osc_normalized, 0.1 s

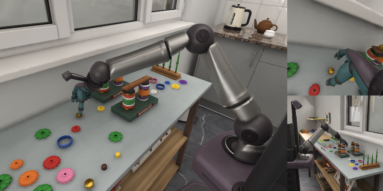R 556 454 62, 3 29 -96, 100 -6 1, 82, tips 15 -3 125, 23 94 126, 6 95 125, -10 40 66, -22 39 60. Base. Camera -120 596 536, 69 -49 -53, -54 -84 8

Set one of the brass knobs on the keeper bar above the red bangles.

[-0.002, 0.001, -0.003, -0.045, 0.003, 0.109, -0.57, 0.000, 0.007, -0.001, -0.005, -0.016, 0.004, 0.000, -0.010, 0.000, 0.000, 0.000, 0.000, 0.000, 0.000, 0.000, 0.000, 0.000, 0.000]
